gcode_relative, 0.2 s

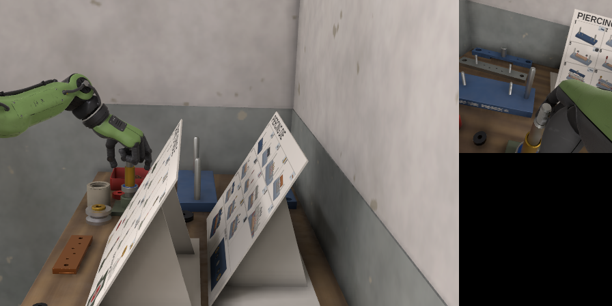R 479 -380 117, 30 15 -94, 45 -89 0, 44, tips 15 6 124, 15 87 126, 6 44 74, -10 40 66. Base. Camera -558 -1368 518, 80 54 -25, 57 -82 3

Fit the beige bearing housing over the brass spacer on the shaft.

G91 G1 X0.4 Y0.3 Z27.8 A-0.1 B0.0 C-3.2 S44.3
